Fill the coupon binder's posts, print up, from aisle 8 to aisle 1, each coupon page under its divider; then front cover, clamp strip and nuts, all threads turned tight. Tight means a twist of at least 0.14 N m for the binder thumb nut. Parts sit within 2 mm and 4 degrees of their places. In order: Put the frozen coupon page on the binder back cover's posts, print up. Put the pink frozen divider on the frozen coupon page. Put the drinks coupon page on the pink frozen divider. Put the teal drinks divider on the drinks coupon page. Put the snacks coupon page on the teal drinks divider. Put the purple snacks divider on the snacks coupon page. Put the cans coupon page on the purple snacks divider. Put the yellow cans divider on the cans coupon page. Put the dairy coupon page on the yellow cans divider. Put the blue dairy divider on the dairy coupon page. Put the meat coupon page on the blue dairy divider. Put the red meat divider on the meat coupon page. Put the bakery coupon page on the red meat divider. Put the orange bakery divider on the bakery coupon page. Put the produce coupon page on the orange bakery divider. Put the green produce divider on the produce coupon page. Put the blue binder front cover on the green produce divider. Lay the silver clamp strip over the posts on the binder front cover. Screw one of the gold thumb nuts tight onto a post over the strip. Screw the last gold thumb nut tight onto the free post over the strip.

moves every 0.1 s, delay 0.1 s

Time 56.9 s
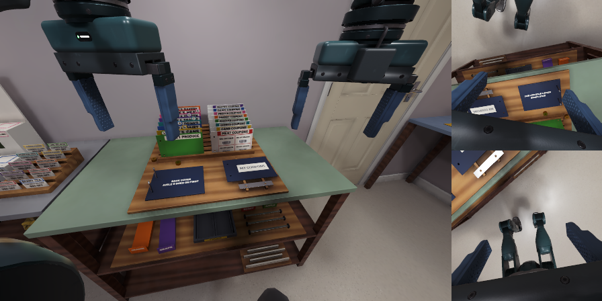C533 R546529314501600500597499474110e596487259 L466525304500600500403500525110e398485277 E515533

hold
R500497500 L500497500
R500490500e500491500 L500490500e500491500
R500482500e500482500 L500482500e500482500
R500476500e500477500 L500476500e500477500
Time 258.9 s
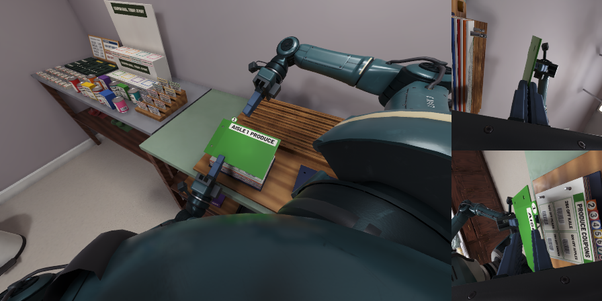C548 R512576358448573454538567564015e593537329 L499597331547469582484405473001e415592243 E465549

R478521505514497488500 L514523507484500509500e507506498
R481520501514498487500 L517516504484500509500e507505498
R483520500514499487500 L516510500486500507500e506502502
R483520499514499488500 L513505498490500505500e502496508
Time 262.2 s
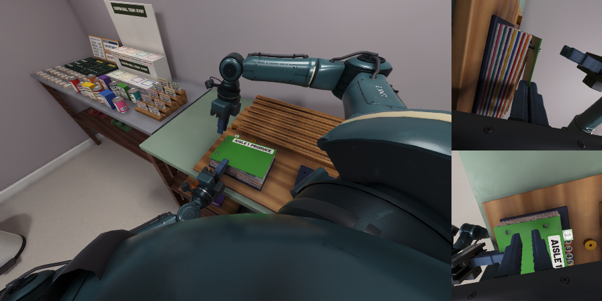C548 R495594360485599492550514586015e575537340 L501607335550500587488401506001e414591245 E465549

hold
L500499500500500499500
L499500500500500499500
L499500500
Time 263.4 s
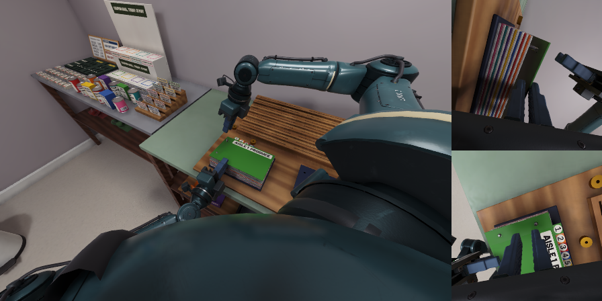C548 R502593362473596508561511578015e588537333 L501607335550499587486401507007e414591244 E465549

R519498508510513510500 L506500488
R519498508510513510500 L509499484
R519498508510513510500 L510500482
R520498507510513510500 L509500482499500500500
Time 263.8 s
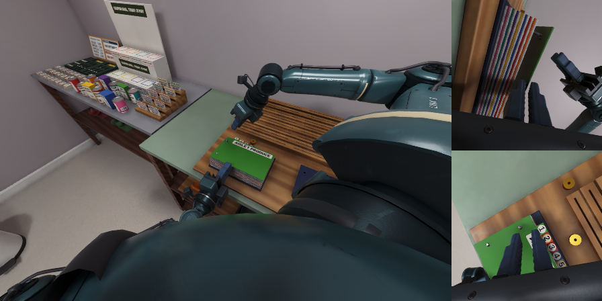C548 R510592366463589528574510567015e600536322 L504607329550499587486401507007e415593242 E465549

R520498508510513510500 L505500485498501499500
R520498508510513510500 L500500491497503498500
R521497508511514510500 L490501499493506495500
R521497508510514510500 L481501507489509493500
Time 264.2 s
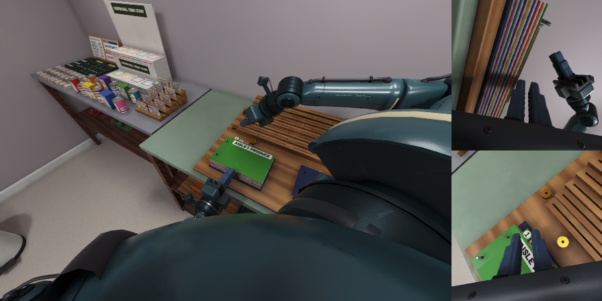C548 R519591369458577549584512553015e609534310 L504607325553503585483402514007e411592241 E465549

R521497508510513510500e513499476 L475501512488510492500e486489501
R522497508510513510500 L473501513487511492500
R522496508511513510500 L472501512487512492500
R522496507511513510500 L472500512487512492500
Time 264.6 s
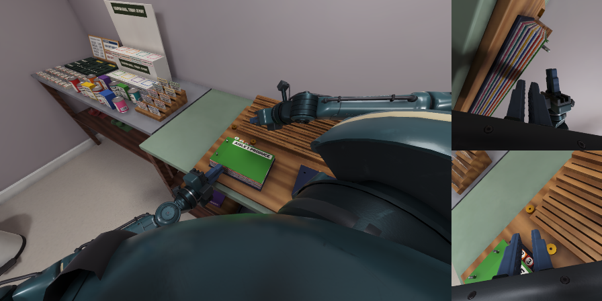C548 R528590372459562567590518539015e614534300 L493607330567510574476409534007e404588238 E465549

R522496507510513510500 L472502512486511492500
R522496507510513510500 L473501512486511492500e500500500
R521497505507511510500 L474500510487510494500e495491508
R519499501503508510500 L475498509488507496500e490484512
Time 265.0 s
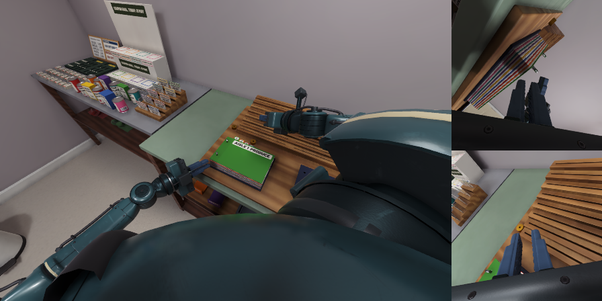C548 R538588374464545582593529524015e617538292 L480608336580517558474423558007e404589236 E465549

R517502494497502509500 L476497507488503503500e481472514
R515504487491496509500 L477497505488499509500e474460516
R514504483487493509500 L478495504489497513500
R513504483485492508500 L478495502489496514500
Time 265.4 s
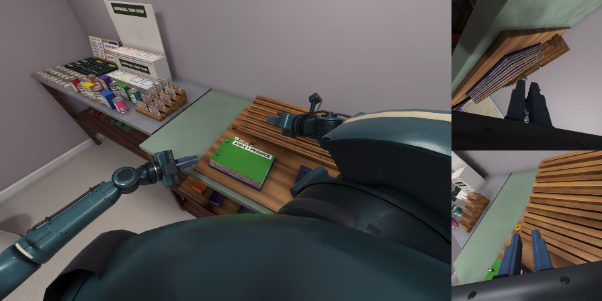C548 R544590370456550575587542523015e620533282 L472607338576534555482430569007e394574243 E465549

R512503483485492508500 L478495502489495515500
R513503483485491509500 L477495502489495515500
R513503482486491509500 L478495501489495515500e495434519
R512503482485491509500 L478494501488495515500e503435520
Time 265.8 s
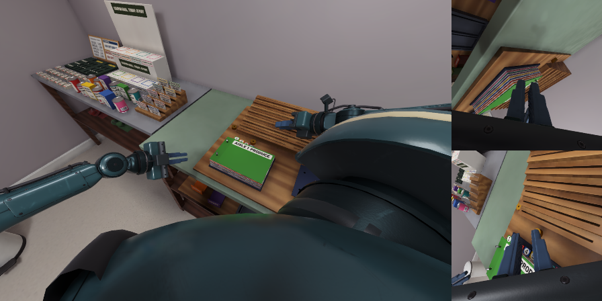C548 R550591361439558554577560522015e616512283 L461605338560560552492440579007e389547250 E465549

R512503481485491508500 L477494502488495515500
R512504481485491508500 L477494501488495515500
R513503481485491509500 L476494501489495515500
R513503481485491509500 L476494500489495515500
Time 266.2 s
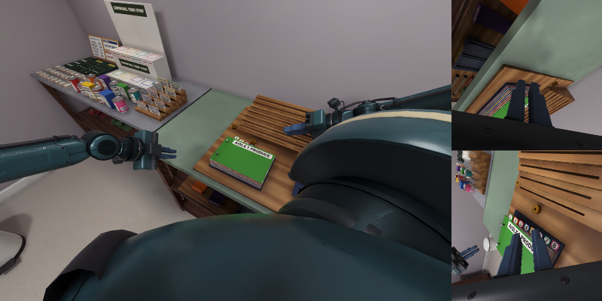C548 R556592353426560532566573516015e610501290 L450602339541580544498452588007e393526256 E465549

R512503481485491509500 L477494500489495515500e516470510
R512502481485492509500 L477494500489495515500e518473511
R513502481485492509500 L477494500489495515500e518479511
R512502482486491508500 L478494500489495514500e518484510
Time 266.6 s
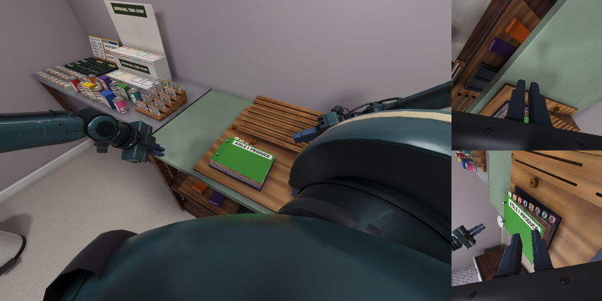C548 R561594346417555512556583507015e608501296 L441600339522591534500465594007e399516260 E465549

R510501486489493506500 L482495500492496511500e515488508
R507501490492495504500 L487496500494498508500
R503500494496498502500 L494498500497499504500
R501500498498499501500
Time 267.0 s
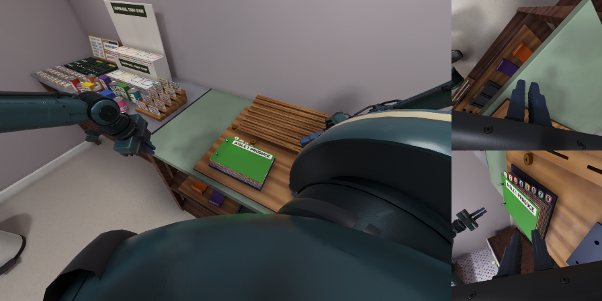C548 R564594341414550499550586501015e607503300 L436598339509596526500474596007e404512262 E465549

L500500500
hold
hold
R499496500e500495500 L500496500e500495500
R499488500e500488500 L500488500e500488500
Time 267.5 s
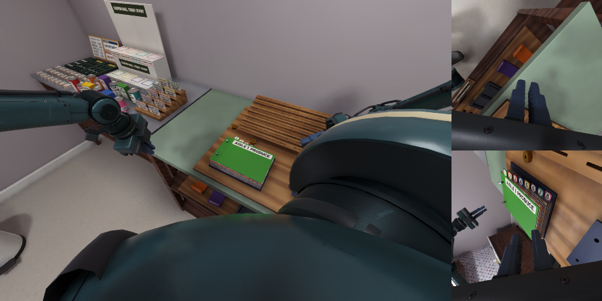C548 R564594341413550499550587500015e607503300 L436598339509596526500474596007e404511262 E465549

R500480500e500481499 L500480500e500481500
R501475500e499476498 L500475499e499478499
R500475500e499476499 L500475500e499478499
R500477500e500478499 L500477500e500479500
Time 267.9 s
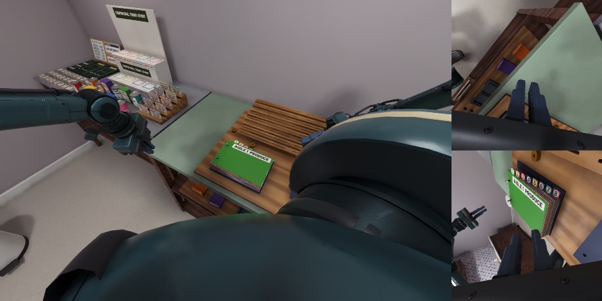C548 R564592342413550499550587500015e607501299 L436597339509596526499474596007e404510262 E465549

R500480501e500480500 L500480500e500480501
R500481500e500481501 L500481500e500480501
R500481500e500480501 L500481500e500480501
R500480500e500479500 L500480500e500479501
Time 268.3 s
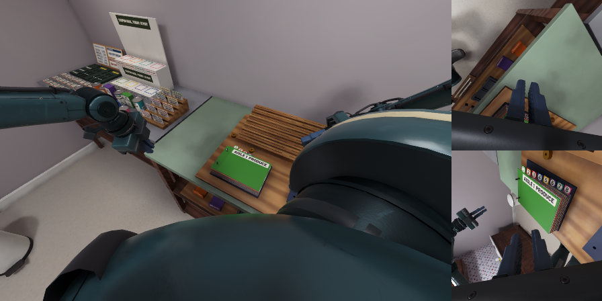C548 R564592342413550499550587500015e607503299 L436597339509596526500474596007e404511262 E465549

R500483500e501482502 L500484500e501481502
R500491500e501489502 L501491500e501487502
hold
L500500500
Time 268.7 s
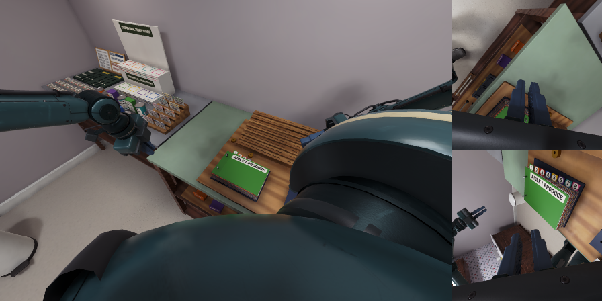C548 R564594342413550499550587500015e607504300 L436599339509596526500474596007e404512263 E465549

hold
hold
hold
R500499500 B500500496
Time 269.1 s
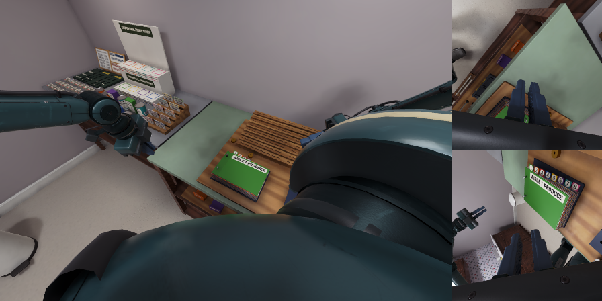C548 R564594342413550499550587500015e607504300 L436598339509596526500474596007e404512263 E465549

B500500485
B500499470
B499498455
B499498443
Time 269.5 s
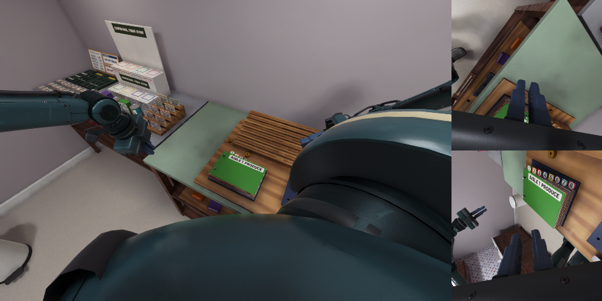C548 R564594342413550499550587500015e609504298 L436598339509596526499474596007e405512265 E465549

B499498435
B500498429
B499498426
B499498425
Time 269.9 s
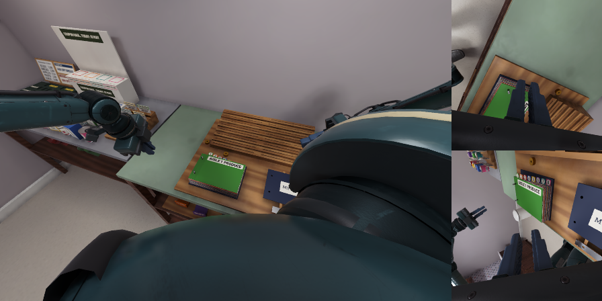C548 R564594342413550499550587500015e610504297 L436598339509596526500474596007e405512265 E465549

B499498430
B500499437
B500499447
B500499459
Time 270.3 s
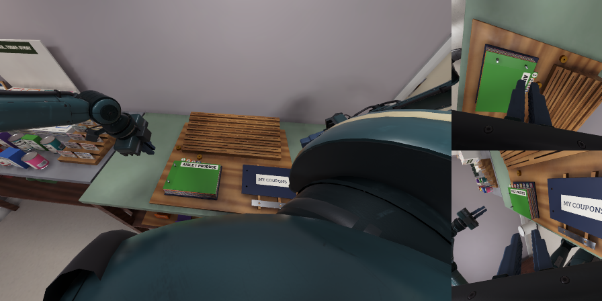C548 R564594342413550499550587500015e608504298 L436598339509596526500474597007e405512264 E465549

B499499473
B499499487
hold
hold
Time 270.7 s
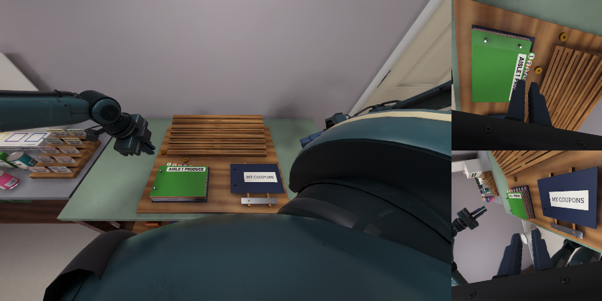C548 R564594342413550499550587500015e607504300 L436598339509596526500474596007e404512263 E465549

hold
hold
hold
R500509500500500502540 L500508500
